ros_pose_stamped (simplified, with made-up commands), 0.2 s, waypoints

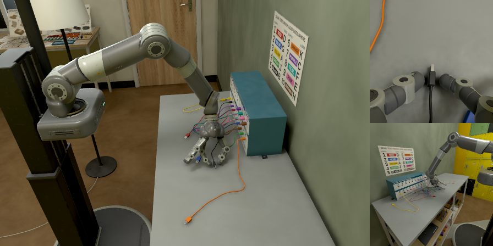R 632 -32 25, 1 -59 -81, -99 -13 8, 20, tips 0 -22 175, 30 124 157, 0 22 178, -30 122 159. Base. Camera 510 -1015 893, 0 83 -55, 100 -4 -5
pose: {position: {x: 0.6317, y: -0.0325, z: 0.0251}, orientation: {x: 0.722, y: -0.619, z: 0.205, w: 0.232}}
gripper: {position: 0.0205}
thumb: {thumb_x: 0.0000, thumb_y: -0.0221, thumb_z: 0.1752}
index: {index_x: 0.0303, index_y: 0.1245, index_z: 0.1570}
middle: {middle_x: 0.0000, middle_y: 0.0216, middle_z: 0.1779}
ring: {ring_x: -0.0303, ring_y: 0.1220, ring_z: 0.1594}
base: {forward: 0.0000, left: 0.0000, turn_left: 0.000}

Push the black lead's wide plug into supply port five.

pose: {position: {x: 0.6304, y: -0.0318, z: 0.0222}, orientation: {x: 0.724, y: -0.618, z: 0.201, w: 0.233}}
gripper: {position: 0.0229}
thumb: {thumb_x: 0.0000, thumb_y: -0.0243, thumb_z: 0.1757}
index: {index_x: 0.0303, index_y: 0.1247, index_z: 0.1568}
middle: {middle_x: 0.0000, middle_y: 0.0220, middle_z: 0.1780}
ring: {ring_x: -0.0303, ring_y: 0.1259, ring_z: 0.1556}
base: {forward: -0.0001, left: 0.0000, turn_left: 0.000}
